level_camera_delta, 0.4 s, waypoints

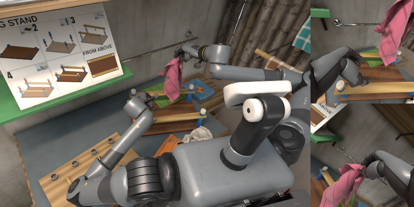R 153 535 813, -25 90 35, -54 -43 73, 0, tips 16 55 119, 25 67 124, 6 69 123, -14 66 121. L 35 726 708, 58 77 28, 43 0 -90, 45, tips 17 -16 123, 26 -77 125, 6 -78 124, -15 -78 121. Base. Camera 1730, 5 71 70, 100 -7 0

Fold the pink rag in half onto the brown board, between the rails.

R500500500t504517491i499487496m500494498r500500500 L492478521501500497499t500500500i500499500m500499500r500500500 B500500500
